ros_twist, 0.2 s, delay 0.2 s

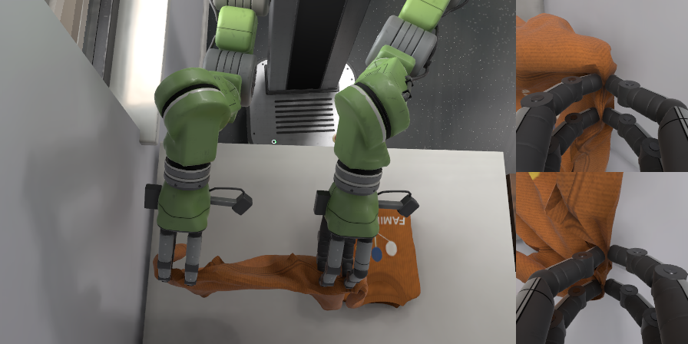R 669 -330 509, 74 -18 -64, 66 2 75, 0, tips 18 -3 148, 18 12 148, -18 8 148, -18 -7 148. L 688 -100 508, 75 -13 -65, 65 -1 76, 0, tips 18 9 146, 18 -7 146, -18 -8 147, -18 7 147. Base. Camera 705 -216 1203, -25 1 -97, 5 100 0

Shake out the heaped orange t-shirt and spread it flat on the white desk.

right_twist: {linear: {x: -0.009, y: 0.008, z: 0.157}, angular: {x: -1.20, y: 0.33, z: 0.96}}
right_gripper: {position: 0.000}
right_thumb: {thumb_x: 0.000, thumb_y: 0.000, thumb_z: 0.000}
right_index: {index_x: 0.000, index_y: 0.000, index_z: 0.000}
right_middle: {middle_x: 0.000, middle_y: 0.000, middle_z: 0.000}
right_ring: {ring_x: 0.000, ring_y: 0.000, ring_z: 0.000}
left_twist: {linear: {x: -0.020, y: -0.006, z: 0.164}, angular: {x: 0.00, y: 0.00, z: 0.00}}
left_gripper: {position: 0.000}
left_thumb: {thumb_x: 0.000, thumb_y: 0.000, thumb_z: 0.000}
left_index: {index_x: 0.000, index_y: 0.000, index_z: 0.000}
left_middle: {middle_x: 0.000, middle_y: 0.000, middle_z: 0.000}
left_ring: {ring_x: 0.000, ring_y: 0.000, ring_z: 0.000}
cmd_vel: {linear: {x: 0.000, y: 0.000}, angular: {z: 0.00}}
